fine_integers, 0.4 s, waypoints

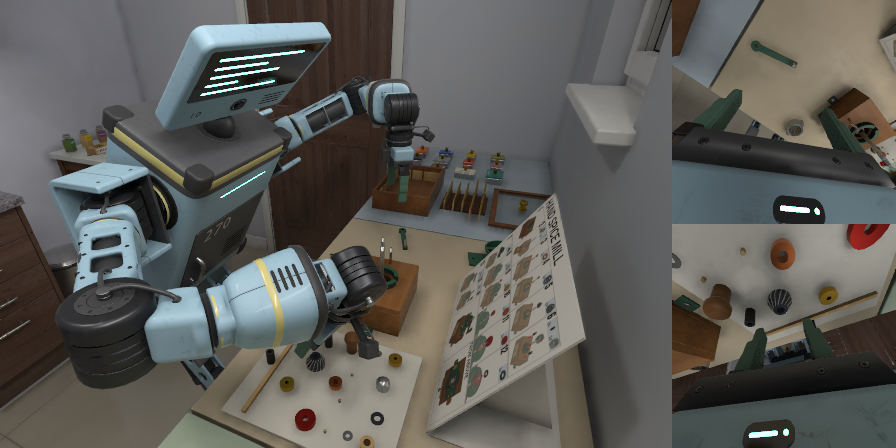R 448 -214 67, -46 11 -88, -24 -97 0, 51. L 464 259 182, 0 -1 -100, 50 -87 1, 110. Base. Camera 703 -645 577, -37 80 -48, 91 41 -3
44827,-21363,6714,-29736,3625,7419,5118,46380,25872,18199,30278,8145,-27,11000,0,0,0

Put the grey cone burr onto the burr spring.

45066,-21478,2534,-29820,3186,7490,5118,46364,25863,18218,30281,8143,-21,11000,-3,-2,-1
